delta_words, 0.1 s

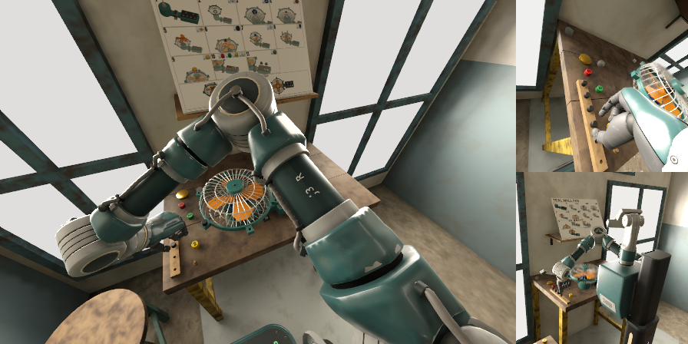R -247 456 237, 1 100 0, 32 0 95, 15, tips 15 26 124, 15 67 125, 6 43 74, -10 40 66, -21 39 59. Base. Head -21 43. Camera 498, -1 66 75, 100 2 0

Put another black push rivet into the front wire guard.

R left 2 down 9 near 1 tipaway 0 close 3t500503500i500498500m500500500l500500500 B500500500
